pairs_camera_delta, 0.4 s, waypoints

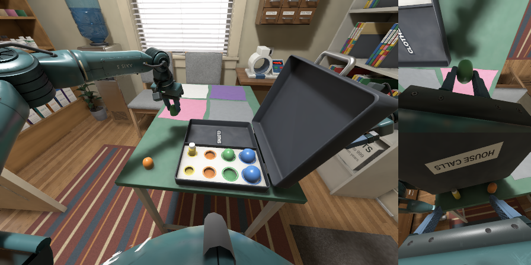R 400 4 433, -77 43 47, 11 -64 76, 110. L -111 -106 591, 10 58 81, -93 -24 29, 35. Base. Head 6 40. Camera 421, 0 -76 -65

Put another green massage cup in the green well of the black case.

R: position x=+0 y=+0 z=+0 | L: position x=+98 y=+78 z=-90 rotation rx=+0.1 ry=+13.4 rz=+11.6 grip=-2 | base forward=+0 left=+0 turn_left=+0.0
